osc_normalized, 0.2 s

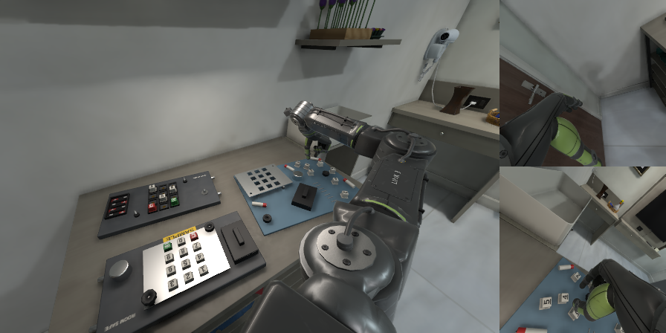R 235 -745 79, 0 0 -100, -49 -87 0, 11, tips 15 29 124, 15 66 126, 7 44 74, -10 41 66, -21 39 60. L 384 444 227, 0 0 -100, -100 0 0, 96, tips 15 12 123, 21 -106 124, 4 -106 125, -13 -107 122, -28 -104 102. Base. Head -54 35. Camera 70 -72 476, 48 -66 -58, -81 -58 0

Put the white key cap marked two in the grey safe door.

[-0.116, -0.228, -0.034, 0.001, -0.007, -0.318, 0.77, 0.000, 0.000, 0.000, 0.000, 0.000, 0.000, 0.000, 0.000, 0.000, 0.000, 0.000, 0.000, 0.000, 0.000, 0.000, 0.001, -0.003, 0.001, 0.000, 0.000, 0.000, -1.00, 0.000, 0.000, 0.000, 0.000, 0.000, 0.000, 0.000, 0.000, 0.000, 0.000, 0.000, 0.000, 0.000, 0.000, 0.000, 0.000, 0.000, 0.000, 0.000, 0.000]
